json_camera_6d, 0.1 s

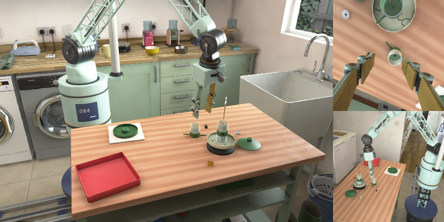R 171 -3 1268, -5 82 58, -80 32 -52, 72. Camera 703, 0 -90 -44
{"arm": {"position": [0.171, -0.003, 1.268], "rotation": [0.604, 0.484, -0.633, -0.795, 0.318, -0.516], "gripper": 0.072}}

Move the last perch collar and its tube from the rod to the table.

{"arm": {"position": [0.213, -0.012, 1.244], "rotation": [0.486, 0.611, -0.624, -0.872, 0.290, -0.395], "gripper": 0.075}}
